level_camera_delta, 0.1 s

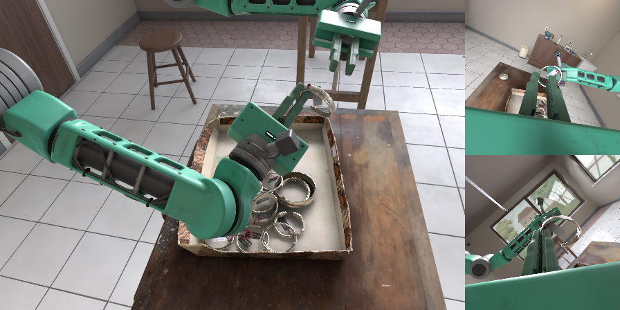R 89 306 464, 62 -32 71, 75 51 -43, 4. L 152 300 496, -28 9 -96, -94 -21 26, 16. Camera 592, -7 69 72, 100 10 0

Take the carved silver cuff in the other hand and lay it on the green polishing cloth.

R494493514484486484496 L495504497511516483500
